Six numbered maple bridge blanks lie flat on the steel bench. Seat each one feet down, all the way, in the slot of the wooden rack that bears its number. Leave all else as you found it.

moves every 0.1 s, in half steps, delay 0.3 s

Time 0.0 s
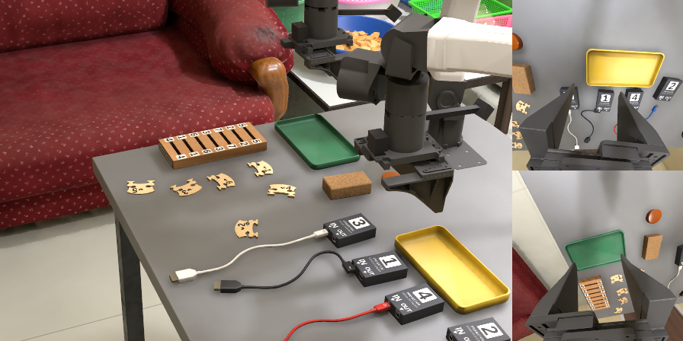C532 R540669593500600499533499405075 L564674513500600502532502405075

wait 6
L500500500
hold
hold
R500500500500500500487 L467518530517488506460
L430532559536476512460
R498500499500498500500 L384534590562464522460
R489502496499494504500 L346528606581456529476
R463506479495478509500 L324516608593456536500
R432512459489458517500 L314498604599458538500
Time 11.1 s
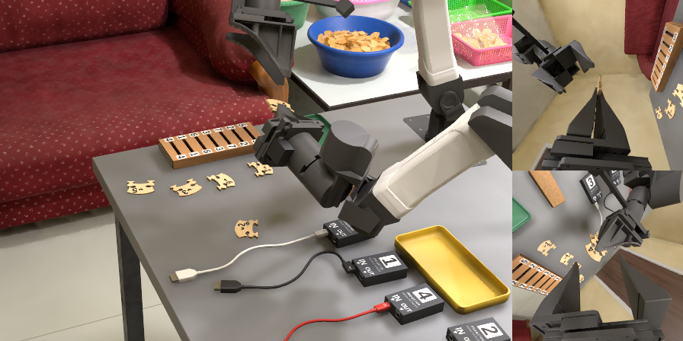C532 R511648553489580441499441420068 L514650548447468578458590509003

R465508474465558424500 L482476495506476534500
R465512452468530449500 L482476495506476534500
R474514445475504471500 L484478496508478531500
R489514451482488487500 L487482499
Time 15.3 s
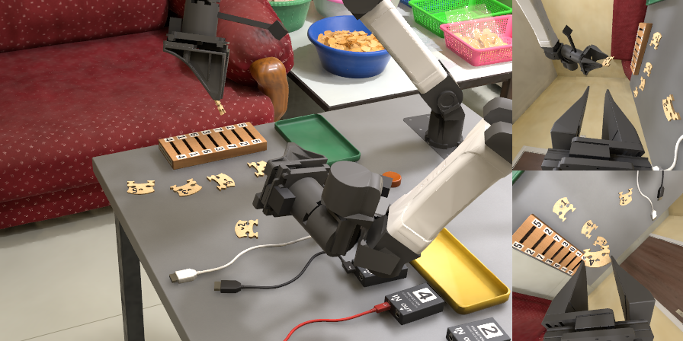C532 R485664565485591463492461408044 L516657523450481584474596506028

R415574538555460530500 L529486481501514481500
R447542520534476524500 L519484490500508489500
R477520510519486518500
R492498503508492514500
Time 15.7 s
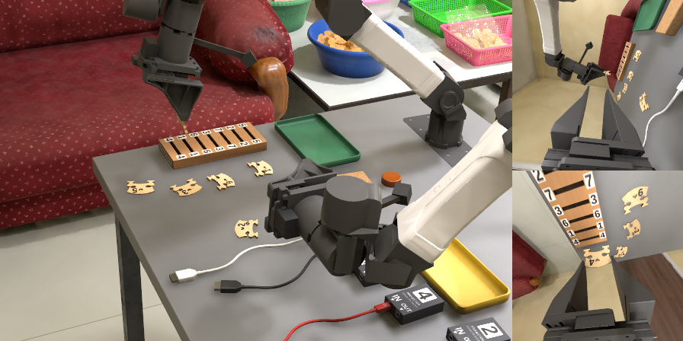C532 R467675573467594493534505406044 L522659512460493591497600507028

R492472499502496516500 L510480495501502498500
R491454496
R491460496501496513500
hold
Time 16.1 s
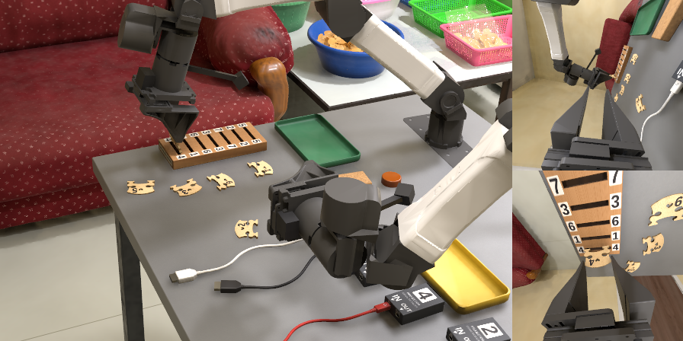C532 R465685575467594501540515409044 L522660512461494592500600507028

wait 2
R505506504505498498500
R513532511506500490500
R503540510
R493542508505500493500
R491544507
R492538505
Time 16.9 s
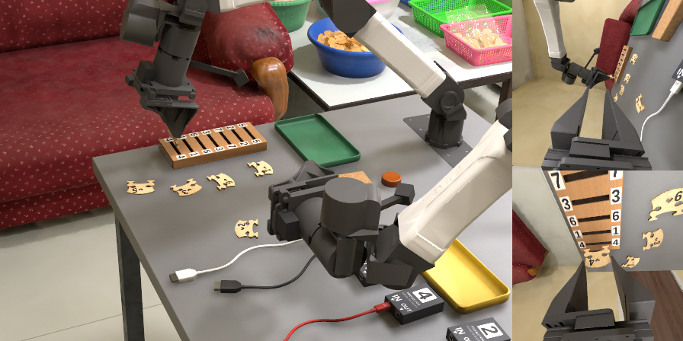C532 R465683575464593500539515409044 L522660512461494592500600507028

R490526503
hold
hold
R493530502
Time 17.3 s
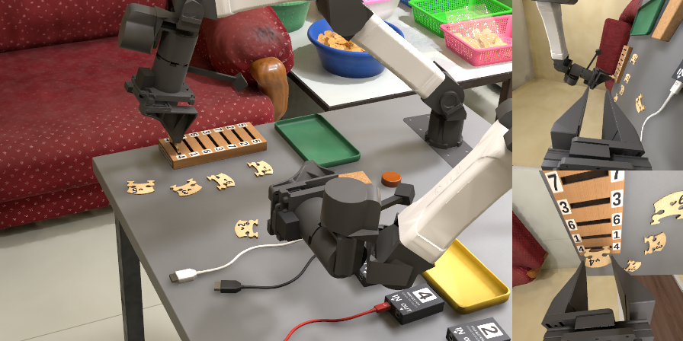C532 R464686575466594501539515409044 L522660512461494592500600507028

R494534500501502496500
R491534495499508497500
R488534491494516500500
R488534487492518499500
R489534483490518498500
R497524486486508497500
R498514489482498495500
R493494491480492501500
R483478487477486510500
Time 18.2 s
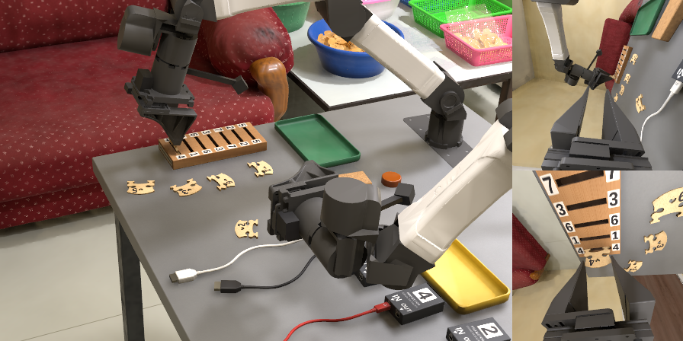C532 R465687575466594501536514408044 L522660512461494592500600507028

R475472486476482519500
R467470485475482527500
R463468486473490537500
R462468488470500544500
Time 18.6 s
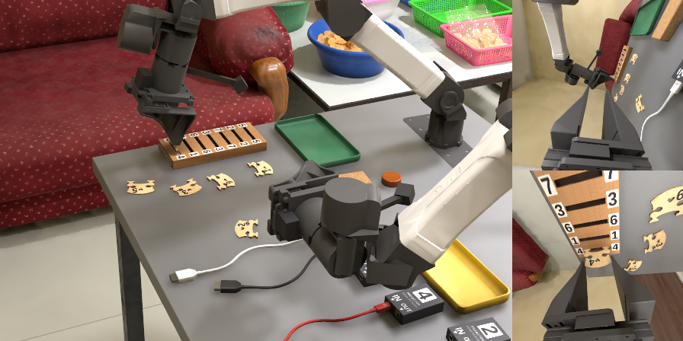C532 R464687575466594499535511407044 L522660512461494592500600507028

R471476491469504546500
R482482495472504545500
R494490500478504534500
R504494501484504524500
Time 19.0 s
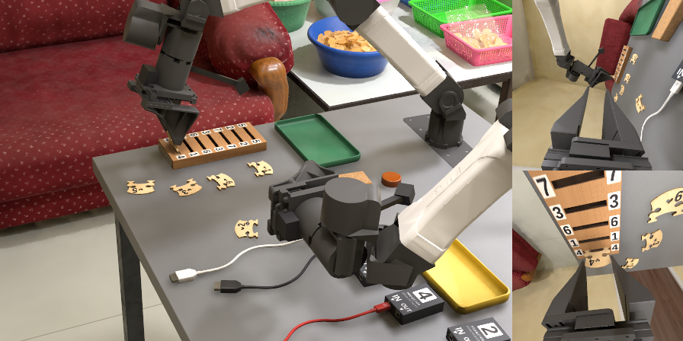C532 R465687575462592489538504408044 L522660512461494592500600507028

R507496503491504514500
R510498502493504506500
R510498502
R509498504494504498500
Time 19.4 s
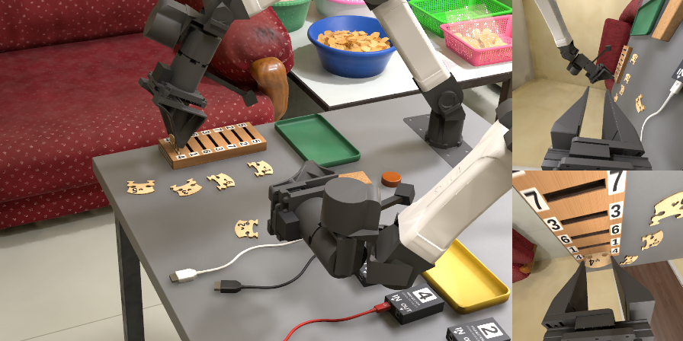C532 R466689576450585482537502407044 L522660512461494592500600507028

hold
hold
R510496502494504498512
hold
hold
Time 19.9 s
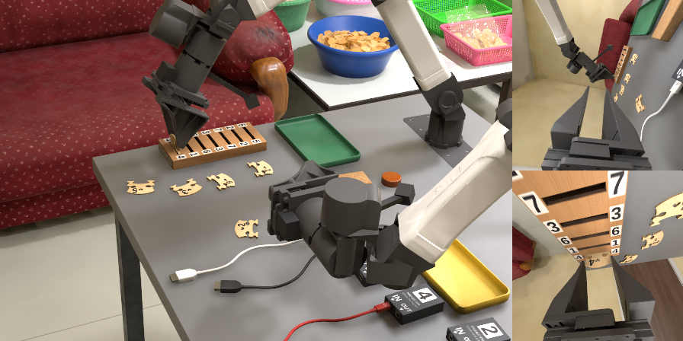C532 R466689576448583481537502407044 L522660512461494592500600507028

hold
R511492504496502499506
R518462505498500499500
R531432503501500498500
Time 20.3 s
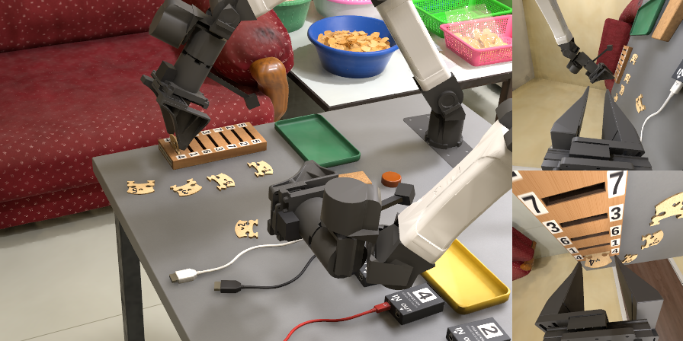C532 R466689576448583481536502407056 L522660512461494592500600507028

R569424494504504489500
R604422480506510483500
R629440464507514481500
R650474450509516478500
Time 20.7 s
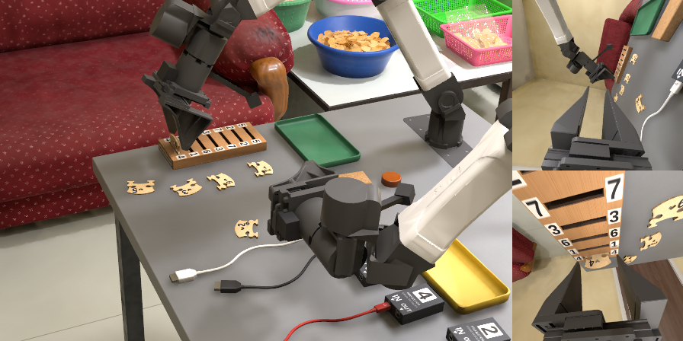C532 R468688576449584481536501407062 L522660512461494592500600507028

R660516450510514474500
R649542463510512474500
R613546479
R573538487507510494500
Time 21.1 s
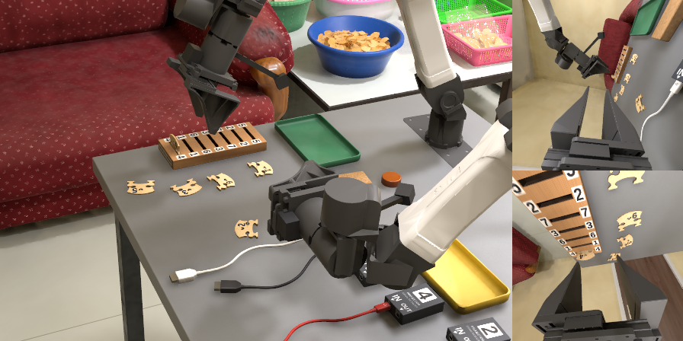C532 R482678570453587484535501406062 L522660512461494592500600507028

R539538493504506500500
R519542496504504500500
R505532498
R499520497
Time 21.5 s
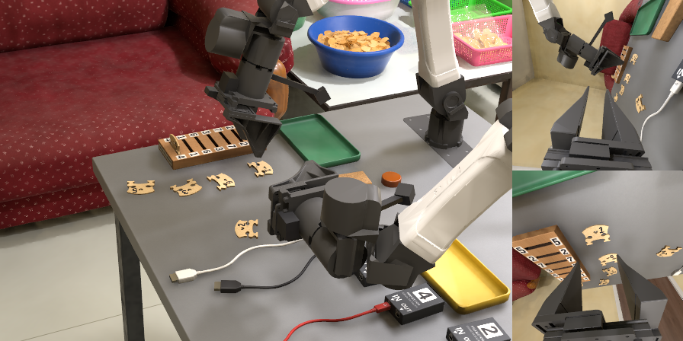C532 R500687566465593489533501406062 L522660512461494592500600507028

R499516497502502501500
R501512498502502501500
hold
hold
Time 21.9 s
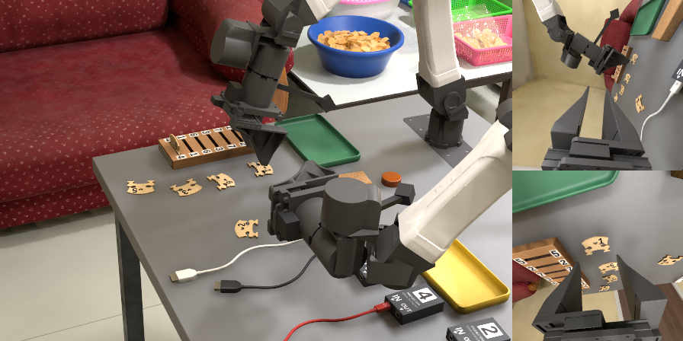C532 R502691565465593490533502406062 L522660512461494592500600507028

R497524497501502503500
R494538493
R496550488497500501500
R502556484494500498500
R506556485
R509548486495500496500
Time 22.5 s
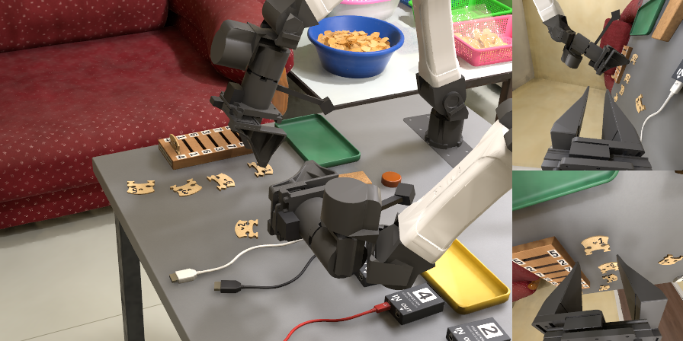C532 R501692565464592489533502406062 L522660512461494592500600507028

R515544489496500494500
R518540492497500492500
R518536492497500490500
R520536493497500490480
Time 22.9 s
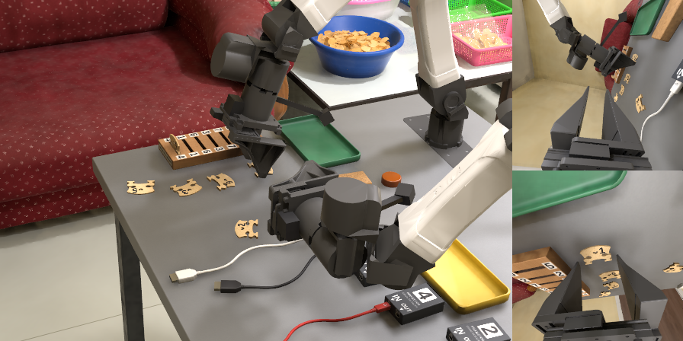C532 R502697565464593489533501406062 L522660512461494592500600507028

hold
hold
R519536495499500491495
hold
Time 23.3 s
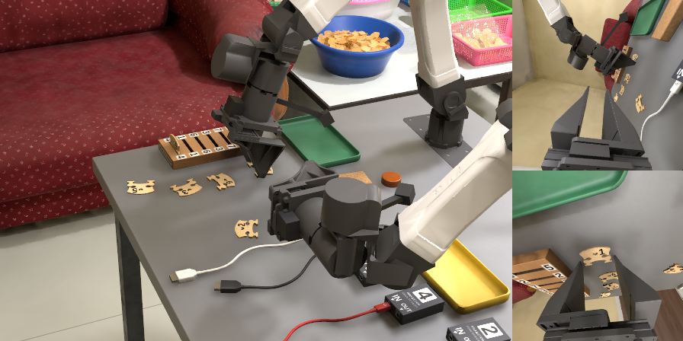C532 R502698565464593488533501406053 L522660512461494592500600507028

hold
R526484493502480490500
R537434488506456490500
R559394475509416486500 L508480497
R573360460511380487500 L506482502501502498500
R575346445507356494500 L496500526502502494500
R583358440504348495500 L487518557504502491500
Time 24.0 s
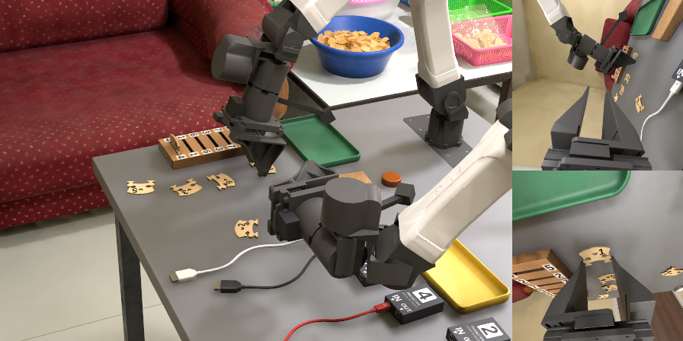C532 R503697565466593488536501407045 L522660512461494592500600507028

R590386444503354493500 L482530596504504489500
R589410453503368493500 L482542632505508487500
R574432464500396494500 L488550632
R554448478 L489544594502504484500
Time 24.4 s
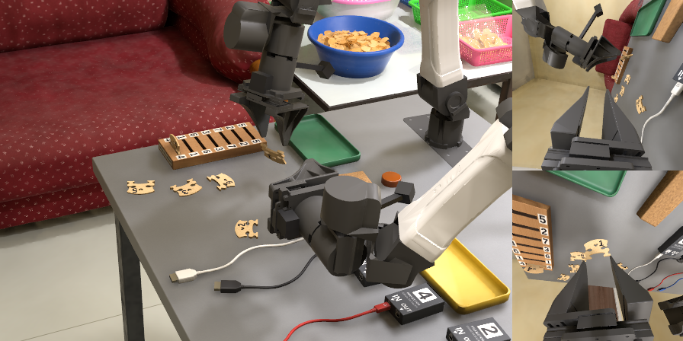C532 R509679558476595478578505438041 L523660514462494592500600507028

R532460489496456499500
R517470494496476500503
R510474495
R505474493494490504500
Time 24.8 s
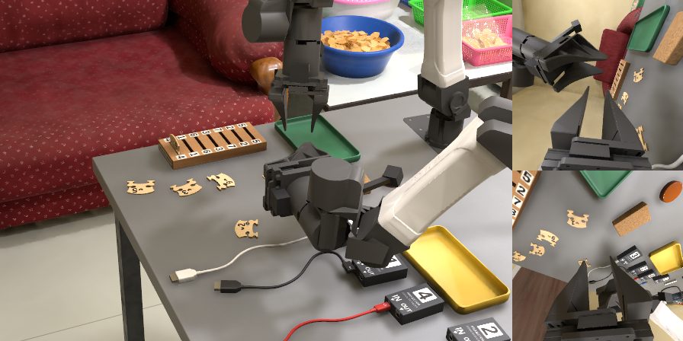C532 R519670551495596472599502487040 L523664533469493595503600509028

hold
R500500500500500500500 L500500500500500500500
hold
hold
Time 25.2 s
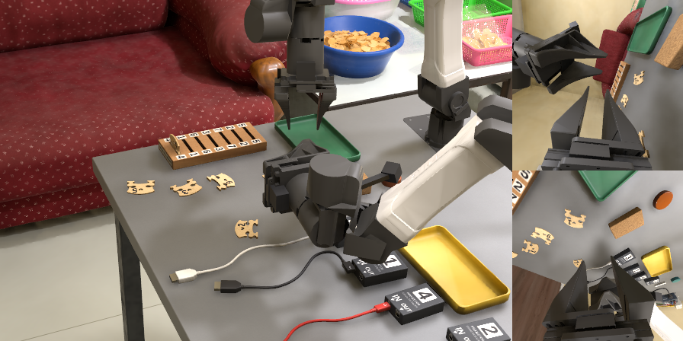C532 R521669551498596472600500493043 L523663534468492594503600509028

hold
hold
hold
hold
R500500500
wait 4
L500500500
hold
hold
R483530517511528500519 L483476478500480522500
R467560537522556498500 L466454455499458542500
R450594552536584497500 L456440425496434561500
R443622564543600495500 L452422400492416572500
R450626564543596495500 L457408387490412576500
R461608556537580497500 L468408389488414570500
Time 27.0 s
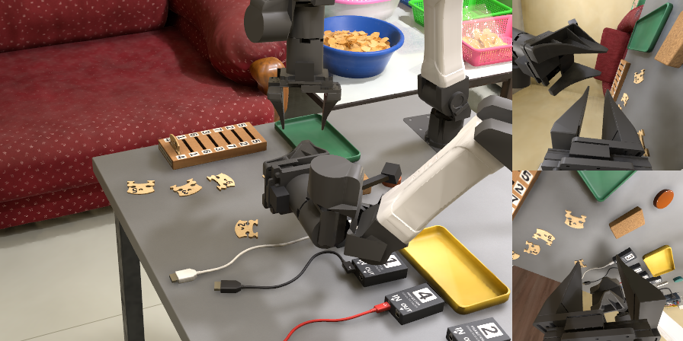C532 R520670553496596474599501487062 L522664534465492593500600508028

R475578542528558500500 L481422403489428556500
R484554530519538501500 L491440417491442541500
R492534521513522501500 L496454437495458530500
R497524514507512498500 L497462452
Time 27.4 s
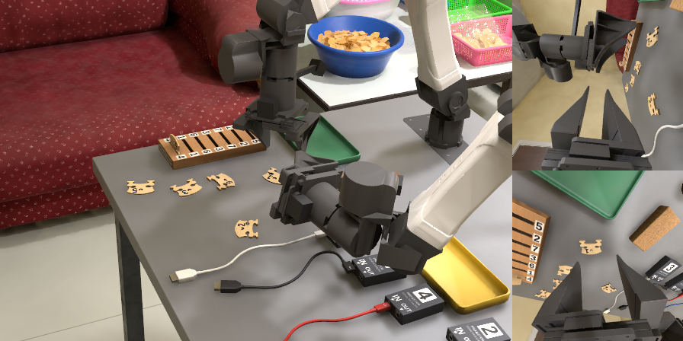C532 R514686560495600494587502450062 L518660521438486577476597498028

R499520513505506498500 L500464468500482517500
R500520511 L500464478499490513500
L501464485
L502464488
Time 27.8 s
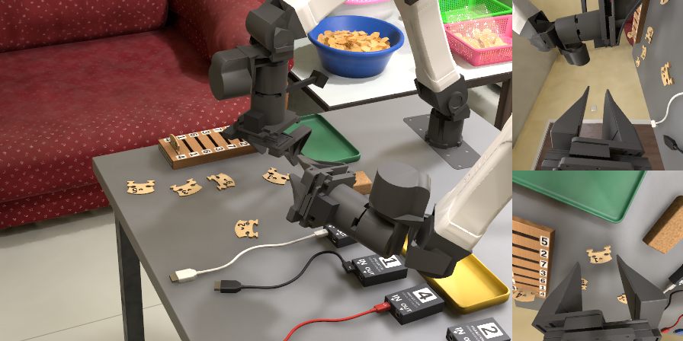C532 R512691562494600501580505440062 L518657512425481564467594488028

hold
hold
R504532495501502496500
R507546481497498497500
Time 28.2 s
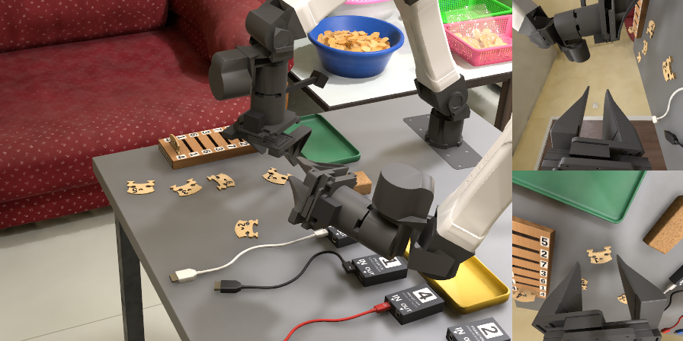C532 R512691562494600501580505440062 L517657511424481562466593487028

R508558479495494496500
R510566485496492494500
R509562486
R509554488498492495500
R508546490
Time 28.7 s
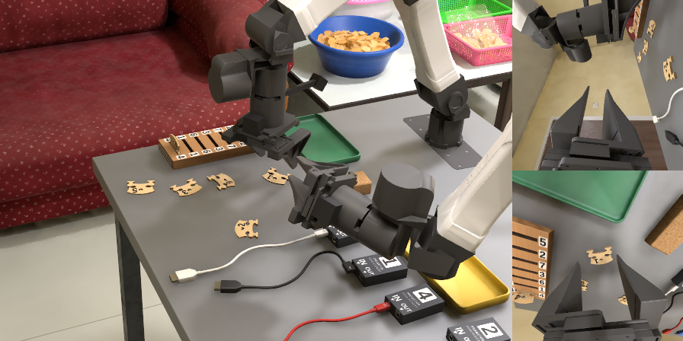C532 R512693561494600500580505440062 L517657511424480562466593487028

R509540493498494493500
R509536493
R511532494498494493480
hold
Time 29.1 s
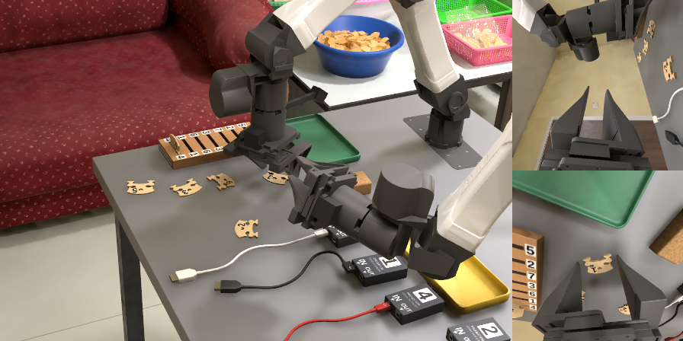C532 R513698561495600500581504441062 L517657511424480562466593487028

hold
R510532495500496494495
hold
hold
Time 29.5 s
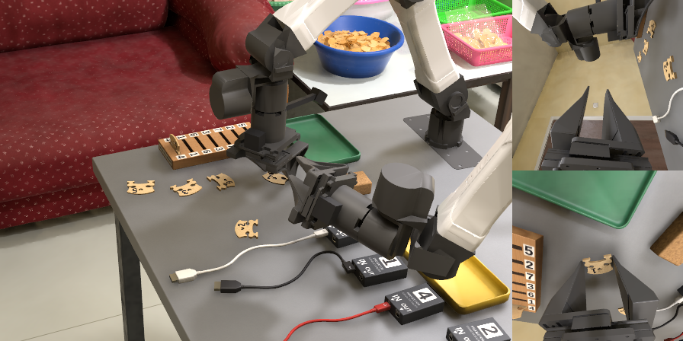C532 R513699561495600500581504441045 L517657511424480562466593487028

R510480491494524498500
R508432486490556503500
R501404468482598508500
R486384447471632515500
R461380429461650524500
R445390421452658524500
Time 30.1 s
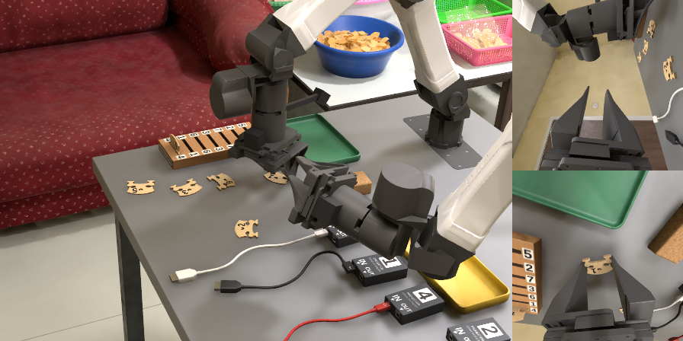C532 R514698561496600500575503434045 L517657511424480562466593487028

R438402421448658519500 L500470489501494509500
R436410422444656513500 L496476494
R426406425440652511500 L480504514498494499500
R418398430437648512500 L462534539497496492500
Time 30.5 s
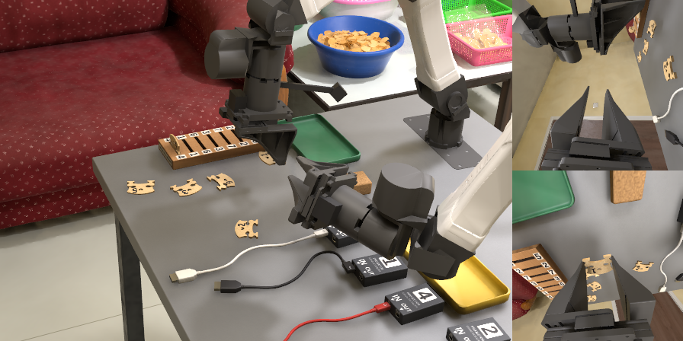C532 R509684553483598492525497403045 L517657511424480562466593487028

R412390439437636514500 L435552569495496490500
R415388448439620513500 L413568597495496485500
R423396460446598513500 L413582610
R436408471454576513500 L422580607494496483500
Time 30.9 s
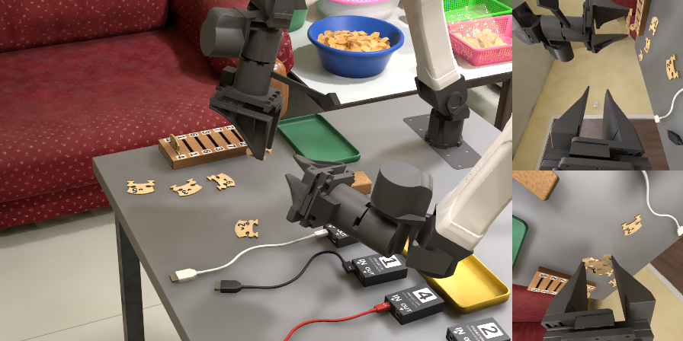C532 R502677545474596487462477410045 L516656513424479561465593488028

R451422481465552512500 L436564589494496487500
R464434488 L446546569
R471442491482518513500 L458534548496496494500
R479448494 L469528531
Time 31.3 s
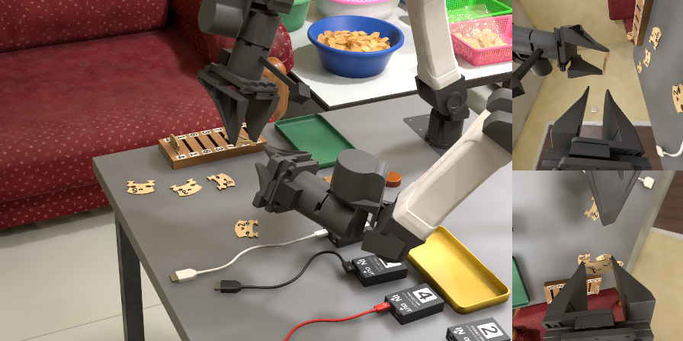C532 R494668540465592483429462441045 L505661529425481563467594488028

R481450495489504513500 L478526517
hold
hold
R484454496 L491532507496498494500
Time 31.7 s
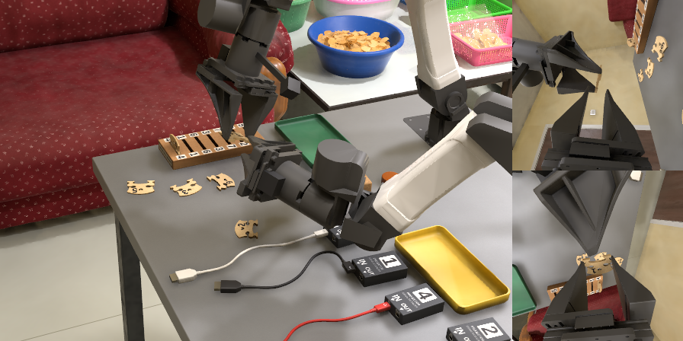C532 R493667540463591482424460448045 L500662537425481563466594489028

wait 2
L487530517499498491500
L481530527502498488500
L476530540
L474530546502500488500
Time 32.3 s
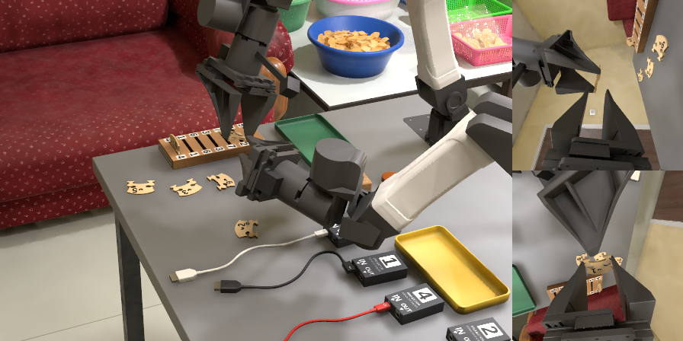C532 R492666540463591482424459449045 L500662537424481562467594488028

L477532543
L480532531500500489500
hold
L488532508
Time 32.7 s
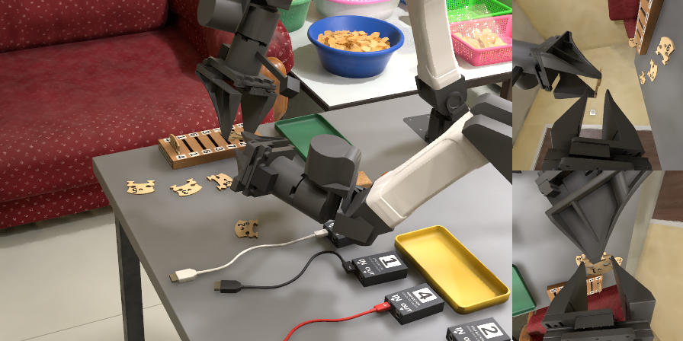C532 R492666540463591482425459449045 L498661540424480562467594490028

hold
L492532505
L492532505499498491472
hold
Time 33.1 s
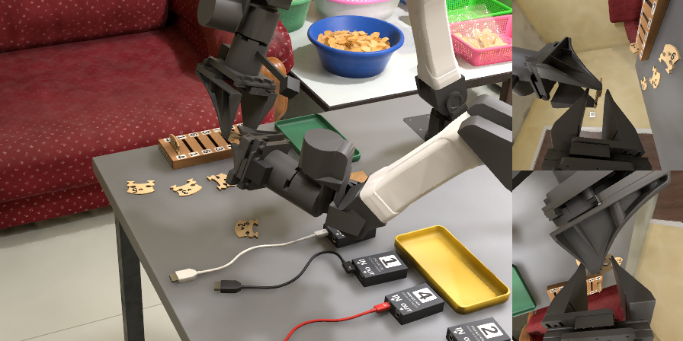C532 R492666540463591482425459449045 L497661544425480563467594490028

hold
hold
hold
hold
R485456494491502512511
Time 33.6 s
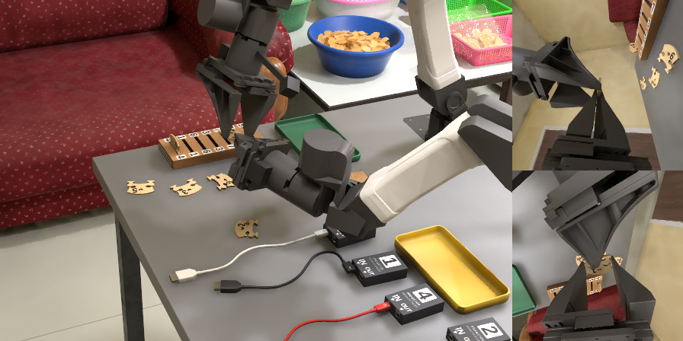C532 R492666540463591482425459449045 L497661544425481563467594490004

hold
hold
hold
R500452494483496504512 L506500500504504500500
R526444488471486493500 L531446492511514515500
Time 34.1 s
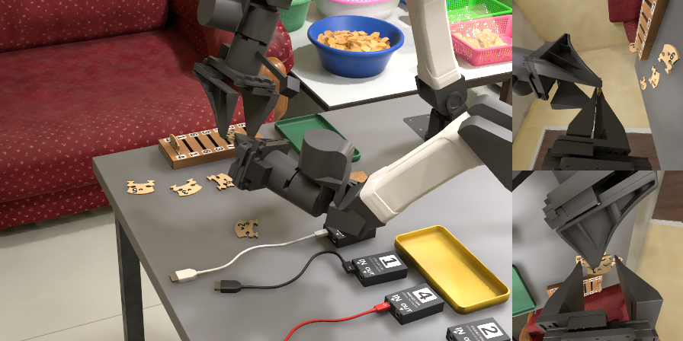C532 R492666540463591482425459449056 L497661544425481563467594490004

R547424484451476481500 L555406485516526530500
R562400483431468474500 L578382481521538540500
R566390485420464469500 L582382476523542545500
R561398487416466468500 L570394473523542545500
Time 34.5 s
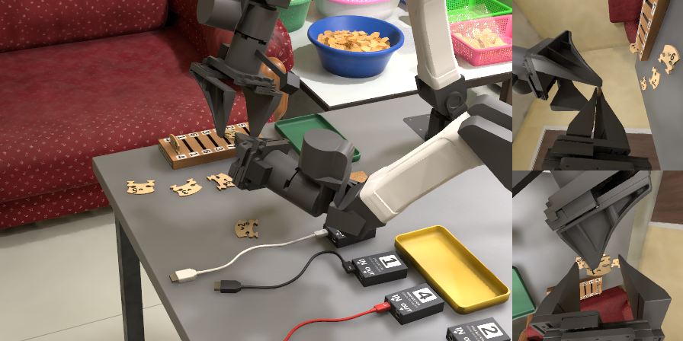C532 R493665539465591477424458450068 L497660543426479563466594491004

R551412490421468472500 L561410474523536541500
R541426492434472477500 L551430479517532534500
R530444494449478483500 L539446487513524527500
R519462496464484488500 L527466491509518521500
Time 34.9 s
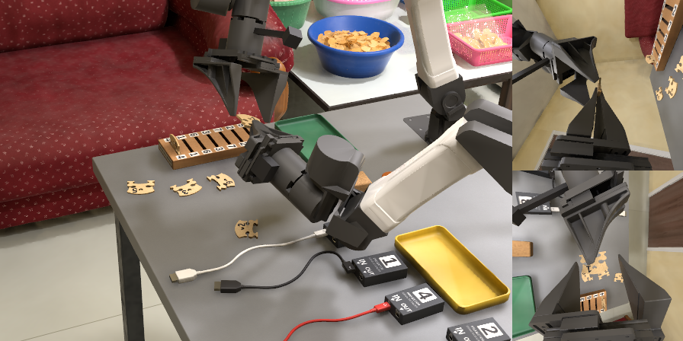C532 R498658540481585451423456454068 L504654541438467571456590502004

R509480499478490491500 L515486493
R502490501489494496500 L506502496
R497496501494498498500 L500510496501504503500
hold
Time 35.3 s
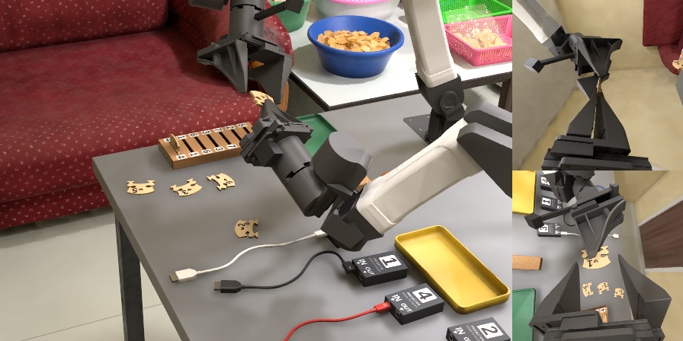C532 R503650540494570429423451459068 L509644539451454574445582514004

hold
R497494507501504503492
R498492512504508506500
R501490515506510507500
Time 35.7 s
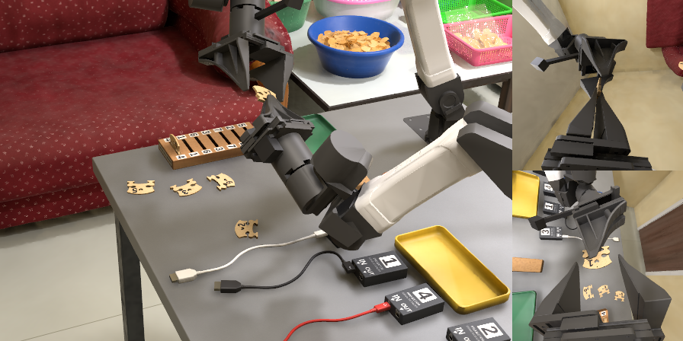C532 R503649539495568427423451459068 L510643538453453575443581516004

R502490516
hold
R499486513
hold
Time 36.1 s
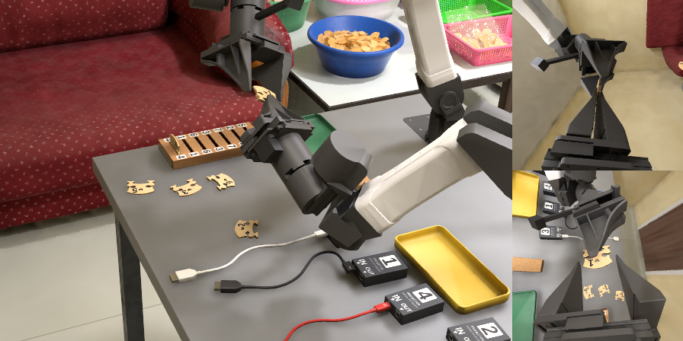C532 R504649540494569428422451460060 L510643538453453575443581516004

hold
R496494509502506505477
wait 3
R498492510
hold
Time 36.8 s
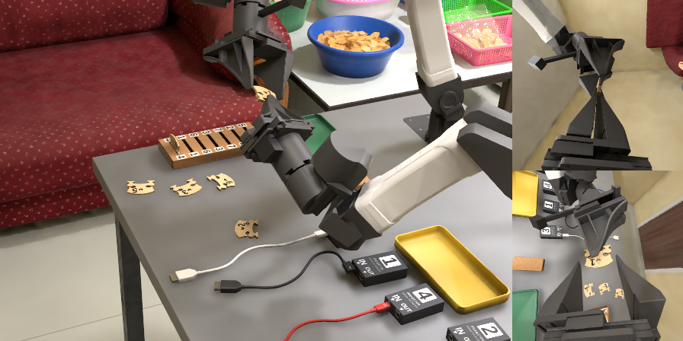C532 R504648540493569428423451460060 L510643538453453575443581516004

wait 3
R498492510503506503490
hold
hold
L496516494500502500513
hold
hold
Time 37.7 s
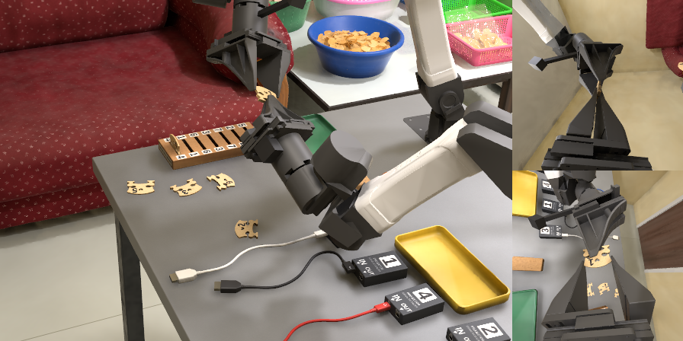C532 R504648540493569428423451460044 L510643539454453575443581516004

hold
R499494513502502505500 L498514493500502500512
R497508531511492511500 L507504477499500497500
R489526556523476519500 L515500454496496494500
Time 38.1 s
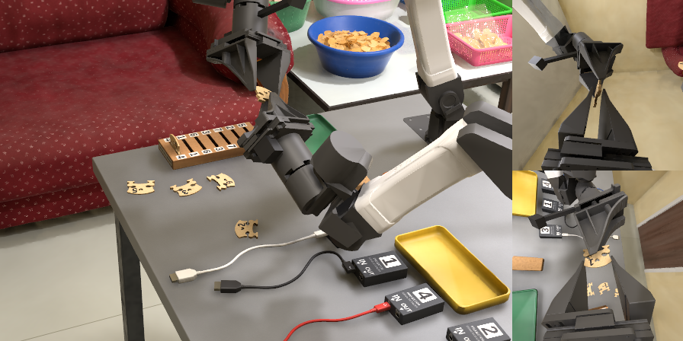C532 R504649540492570429423451460044 L510643538453453575443581516017

R472548584543456540500 L510524418490482481500
R450568603560436557500 L507536387483466472500
R439590603573420567500 L513520372480456475500
R435600597581410568500 L518510374477450481500
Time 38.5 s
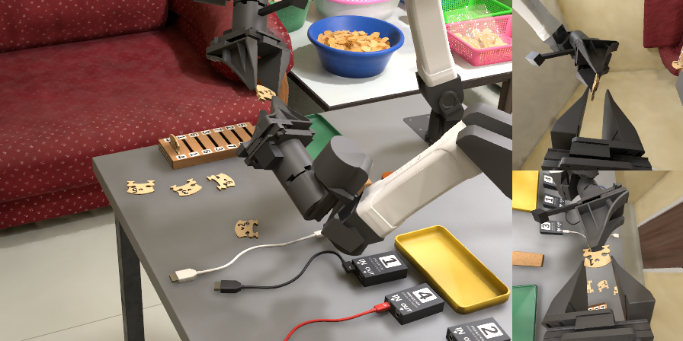C532 R503649543492572431426449456044 L510647536451456575447584514029

R422596597586408567500 L525506396480456486500
R408588600588408566500 L530510422482464487500
R403578598590408562500 L523512447485474488500
R397570595590410556500 L516510463
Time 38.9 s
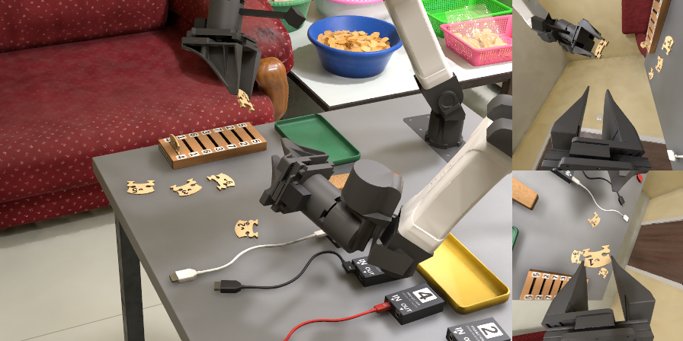C532 R495657553486583446456447428044 L512654521435471570459591500029

R391564589587414548500 L507502477
R388562581582422542500
R401572567572434530500 L499490485
R425578550560448521500 L499488487498494499500
